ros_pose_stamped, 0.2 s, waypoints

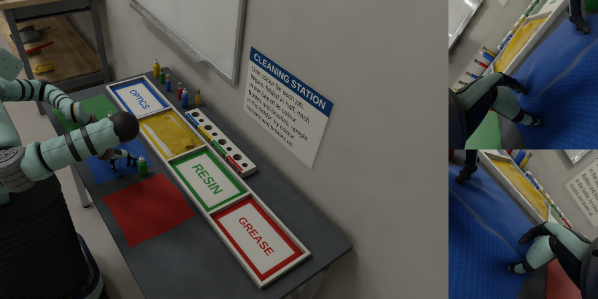R 432 -85 9, 1 0 -100, 100 -9 1, 51, tips 12 7 105, 18 61 104, 4 82 105. L 448 87 9, 1 0 -100, -100 9 -1, 54, tips 12 -4 105, 17 -60 105, 3 -81 105. Base. Camera 106 -1087 1066, 47 56 -68, 80 -59 7
right_pose: {position: {x: 0.4320, y: -0.0850, z: 0.0086}, orientation: {x: 0.737, y: 0.676, z: 0.003, w: 0.001}}
right_gripper: {position: 0.0514}
right_thumb: {thumb_x: 0.0121, thumb_y: 0.0074, thumb_z: 0.1051}
right_index: {index_x: 0.0176, index_y: 0.0608, index_z: 0.1045}
right_middle: {middle_x: 0.0036, middle_y: 0.0821, middle_z: 0.1054}
left_pose: {position: {x: 0.4476, y: 0.0871, z: 0.0087}, orientation: {x: -0.675, y: 0.738, z: -0.003, w: 0.001}}
left_gripper: {position: 0.0543}
left_thumb: {thumb_x: 0.0120, thumb_y: -0.0037, thumb_z: 0.1054}
left_index: {index_x: 0.0174, index_y: -0.0603, index_z: 0.1047}
left_middle: {middle_x: 0.0034, middle_y: -0.0809, middle_z: 0.1054}
base: {forward: 0.0000, left: 0.0000, turn_left: 0.000}

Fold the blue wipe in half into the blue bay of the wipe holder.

right_pose: {position: {x: 0.4341, y: -0.0858, z: 0.0046}, orientation: {x: 0.738, y: 0.675, z: 0.003, w: 0.001}}
right_gripper: {position: 0.0000}
right_thumb: {thumb_x: 0.0161, thumb_y: 0.0474, thumb_z: 0.0931}
right_index: {index_x: 0.0166, index_y: 0.0408, index_z: 0.0985}
right_middle: {middle_x: 0.0036, middle_y: 0.0641, middle_z: 0.1034}
left_pose: {position: {x: 0.4492, y: 0.0875, z: 0.0045}, orientation: {x: -0.675, y: 0.737, z: -0.001, w: 0.000}}
left_gripper: {position: 0.0000}
left_thumb: {thumb_x: 0.0160, thumb_y: -0.0457, thumb_z: 0.0954}
left_index: {index_x: 0.0174, index_y: -0.0402, index_z: 0.0987}
left_middle: {middle_x: 0.0034, middle_y: -0.0659, middle_z: 0.1044}
base: {forward: 0.0000, left: 0.0006, turn_left: 0.000}
